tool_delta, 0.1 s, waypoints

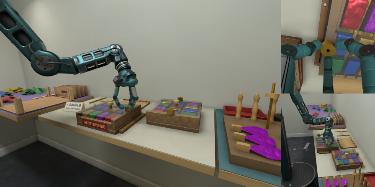R -64 174 562, 0 100 0, -68 -1 74, 32, tips 0 -23 152, 22 13 152, -21 12 152. Base. Camera 261, -1 21 98, 100 4 0

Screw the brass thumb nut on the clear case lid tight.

R500500501501500421495t500499500i496498500m504498500 B500500500
